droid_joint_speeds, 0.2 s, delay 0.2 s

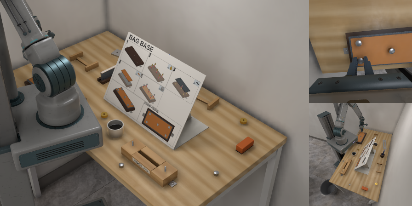R joints -111 42 -27 118 38 28 37, 72 440 74, 1 1 -100, 31 -95 0, 17. Torso joints 599. Base. Camera -166 -1284 1202, 33 72 -62, 91 -41 0

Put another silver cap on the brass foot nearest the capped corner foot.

[0.00, 0.00, 0.00, 0.00, 0.00, 0.00, 0.00, 1.00, 0.000, 0.000, 0.000, 0.00]
